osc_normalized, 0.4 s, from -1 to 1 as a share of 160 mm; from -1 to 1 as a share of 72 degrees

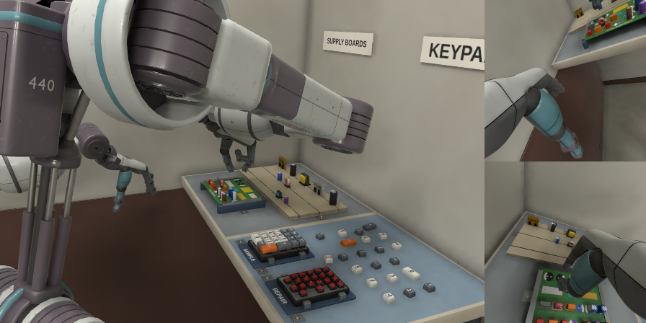R 634 86 87, 13 12 -98, 64 -77 0, 11, tips 21 36 153, 23 80 155, 9 55 87. L 424 338 -13, 5 2 -100, -100 2 -5, 119, tips 21 14 152, 30 -130 154, 6 -130 154. Base. Camera -409 -621 528, 79 52 -32, 56 -83 2

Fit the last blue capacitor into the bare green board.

[0.566, -0.321, -0.007, -0.047, 0.079, -0.187, 0.81, 0.000, 0.000, 0.000, 0.000, 0.000, 0.000, -0.006, -0.001, 0.016, 0.000, 0.000, 0.000, 0.000, 0.000, 0.000, -1.00, 0.000, 0.000, 0.000, 0.000, 0.000, 0.000, 0.000, 0.000, 0.000, 0.000, 0.000, 0.000]
